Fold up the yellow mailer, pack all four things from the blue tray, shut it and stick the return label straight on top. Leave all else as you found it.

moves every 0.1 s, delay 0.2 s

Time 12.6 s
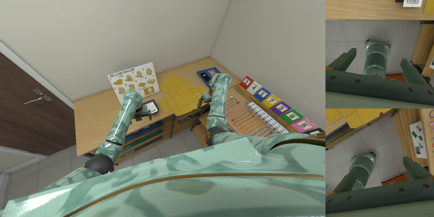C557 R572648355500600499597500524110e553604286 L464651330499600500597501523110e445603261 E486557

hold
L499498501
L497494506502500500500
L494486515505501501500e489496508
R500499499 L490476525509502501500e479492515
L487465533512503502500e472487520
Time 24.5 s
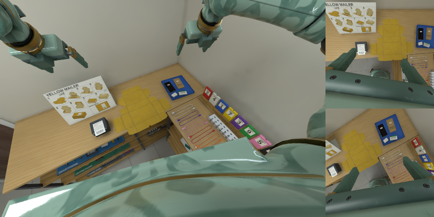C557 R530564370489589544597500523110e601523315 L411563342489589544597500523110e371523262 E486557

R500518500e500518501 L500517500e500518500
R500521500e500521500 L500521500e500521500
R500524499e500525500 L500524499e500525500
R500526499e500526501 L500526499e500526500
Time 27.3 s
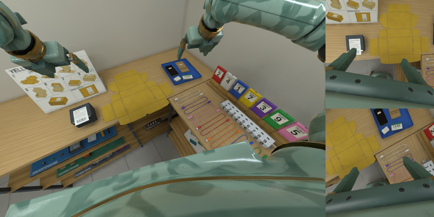C557 R531566366490589544597500523110e603527314 L412566338489589544597500523110e371527260 E486557

R500521499e501522502 L500520499e498521502
R500521500e500524503 L500522500e498523502
R500521500e500524503 L500522500e498523502
R501518500e500520503 L500519499e499520502
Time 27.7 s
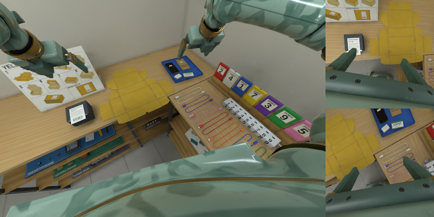C557 R531565365489589544597500523110e604526313 L412565337489589544597500523110e370526259 E486557

R501517500e501517502 L500517499e499517502
R500517499e500517502 L500516499e499517503
R500518499e500517503 L501517500e499517503
R500519500e500520503 L500520500e498520503
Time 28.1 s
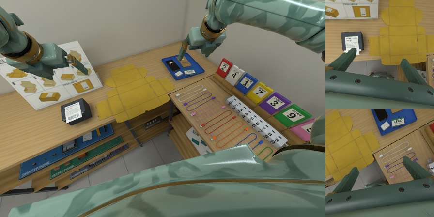C557 R532565363489589544597500523110e604527312 L412565335489589544597500523110e370527258 E486557

R500521500e500522504 L500521499e498522503
R500522500e501524504 L500522499e497524503
R500523499e501524504 L500523500e497524503
R500522499e501524504 L500523500e497524504
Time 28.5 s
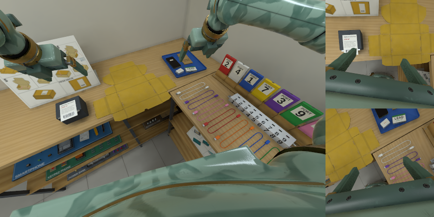C557 R532565361490589544597500523110e605527311 L413565332489589544597500523110e370527257 E486557

R500521499e501524504 L500521499e497523504
R500519499e501523504 L500518499e497522504
R500516500e500520504 L500516499e498520504
R500512500e500515503 L500512500e498516503
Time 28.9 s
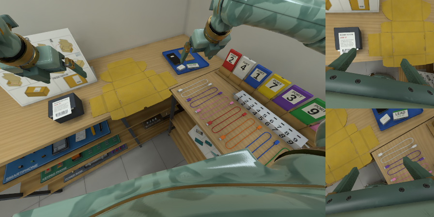C557 R533564357489589544597500523110e607528309 L414564329489589544597500523110e369528254 E486557

R501509499e501511502 L500509499e499511502
R501506498e501508501 L500506498e499506501
Le500503501
hold
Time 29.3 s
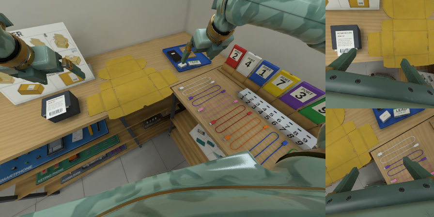C557 R534563354489589544597500523110e608527308 L414563327489589544597500523110e369526253 E486557

hold
hold
hold
R500502500 L501502500
R500508500e500507502 L500508500e500508502
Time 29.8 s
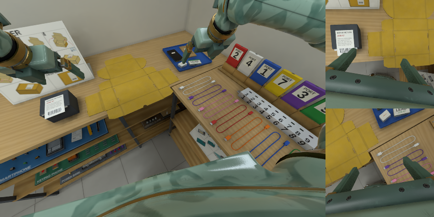C557 R534562354489589544597500523110e608527308 L414562326489589544597500523110e369526253 E486557

R500516500e500516504 L500516500e498516503
R500524501499500500500e500525506 L499524501499500500500e497524505
R500528501e501528506 L500528501e497527505
R500528500e501526505 L500528500e496527504
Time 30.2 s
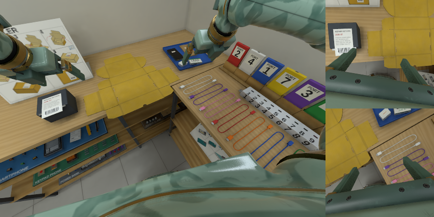C557 R534563352490589543597500523110e609527307 L415563324489589544597500523110e369526252 E486557

R500525499e501525506 L500525499e496525504
R500524499e501525506 L500523500e496524504
R500523500e501524506 L500522500e496524504
R500519499e501522506 L500519499e496522504
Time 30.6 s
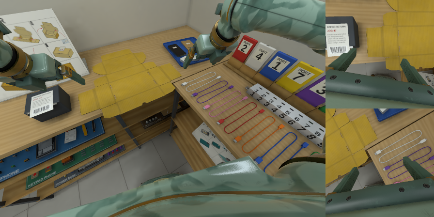C557 R535564348489590543597501523110e610527305 L416564320489589544597500523110e369526249 E486557

R500512498501500500500e501518505 L501512498e497518504
R500504498e500509503 L501504498501500500500
R501499499
hold
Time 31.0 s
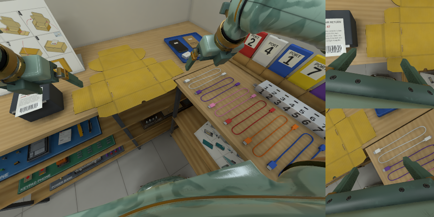C557 R536562343489589544597500523110e612527302 L417562315489589544597500523110e368527246 E486557

hold
hold
E502498
E513482
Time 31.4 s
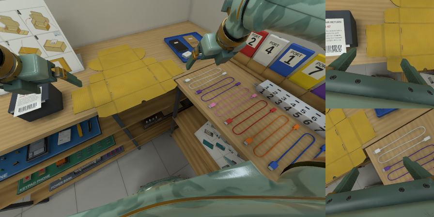C557 R536562343489589544597500523110e612527302 L417561315489589545597500523110e368527246 E486557

E531456
E548432
E553426
E541442
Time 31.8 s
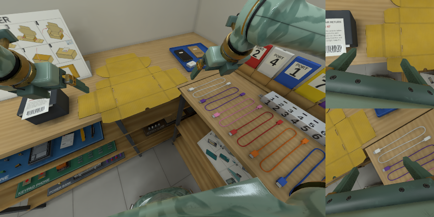C549 R547564337494589545599500513110e618529289 L425564321494589545599500513110e370529257 E492549

hold
hold
hold
hold
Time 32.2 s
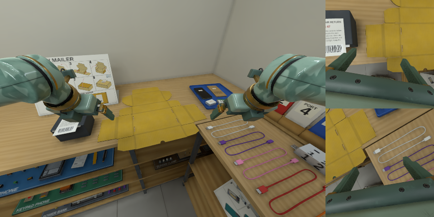C538 R560567327500589545600500500110e624533269 L438567327500589546600500500110e374532272 E500538

hold
hold
R480506496500495503460 L514505513496497500460
R461512493499491507460 L529511527493493499460
R452516493499489508460 L537515534492492499460
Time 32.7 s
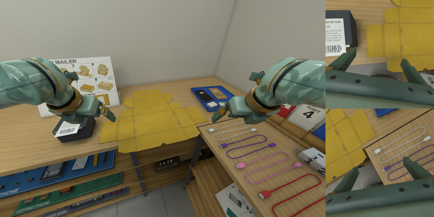C537 R558568326498589545600502501093e624533270 L440568330500590544600500500099e377532276 E500537

R452516493499488509460 L536514533492492499486
R451515491499488509460 L535513532492492499500
R451515490499488509471 L536513532493492499500
R451515491499488509500 L537515533493492499500
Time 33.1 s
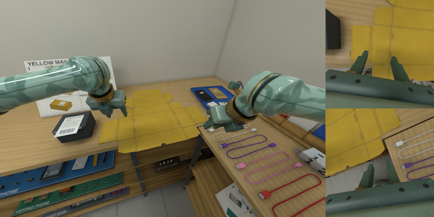C537 R538575323480589542598514517013e618538278 L455574343496595532599500512056e394531292 E500537

R451515491499488509500 L535517532493492498500
R451515490499488509500 L529525525494493498500
R455513491499489509500 L520531518497495499500
R471508494499493506500 L511524509499498500500
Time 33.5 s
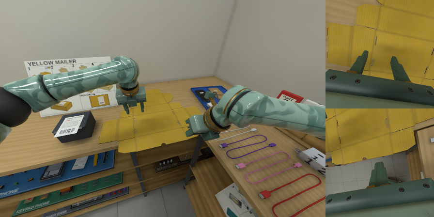C537 R518581319463586536591525533000e609545286 L469582356495598521597500524056e414534302 E500537

R489502497500497503500 L504509503
R498499498
hold
R500501500 L500502500
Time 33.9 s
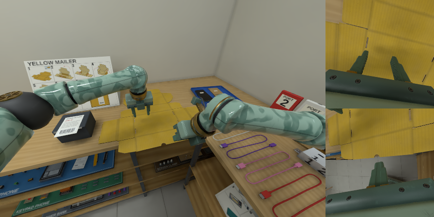C537 R510583318456584532587531538000e605549288 L472588358494598520597501525056e419537303 E500537

R500507500 L500514499
R499514499 L500526498
R499518498 L499527498
R499518498 L499520499
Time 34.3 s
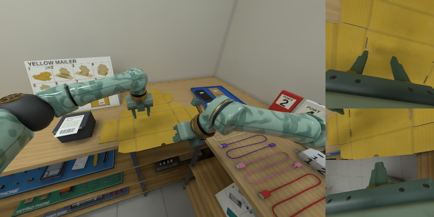C537 R510585318456584532587531539000e605550288 L472592358494598520597500525056e418538303 E500537

R500517498 L500514499
R500517498 L500512500
R500518499 L500510500
R499517500 L500511500
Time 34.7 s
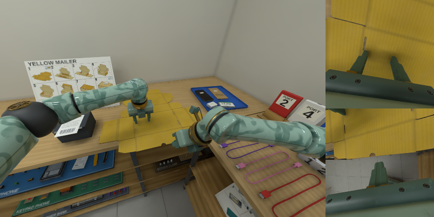C537 R510593317456584533587531539000e605555287 L472599358494598520597500525056e418544303 E500537

R500511501
R500504501
R500501501
hold
